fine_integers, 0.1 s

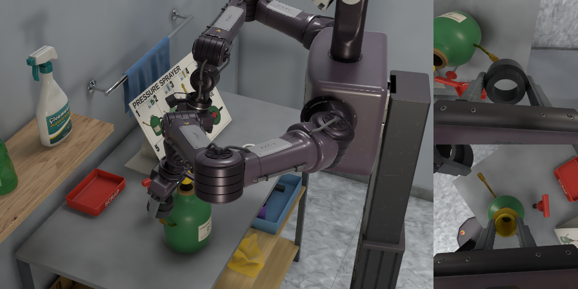R 445 7 1107, 21 23 -95, 76 -66 0, 34. L 472 183 1052, 28 -8 -96, 30 95 0, 66. Base. Camera 77 1443 2220, 16 -79 -60, -98 -20 1
44522,739,110710,-27109,-12383,-4374,3399,47152,18259,105224,4319,28127,-579,6617,0,0,0

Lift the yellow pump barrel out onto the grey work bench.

45234,-1645,111953,-27496,-11701,-4417,41,47153,18249,105259,4321,28128,-565,5639,1,-2,0
